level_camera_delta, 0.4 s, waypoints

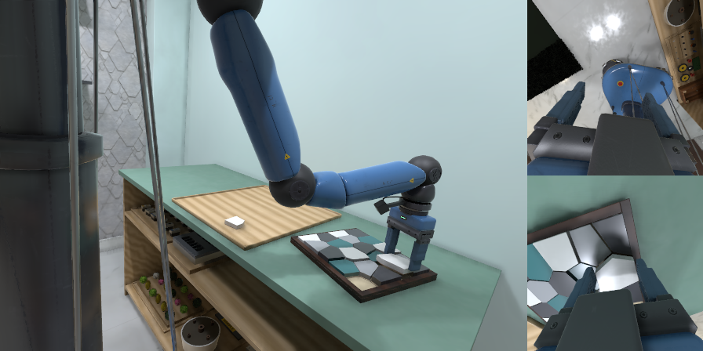R 385 318 620, 0 100 0, 35 0 -94, 67. L -533 315 732, 0 100 0, 100 0 6, 94. Base. Camera 1133, 2 23 97, 99 -11 0

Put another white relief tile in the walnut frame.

R500508500500500500490 L500500500 B500500500
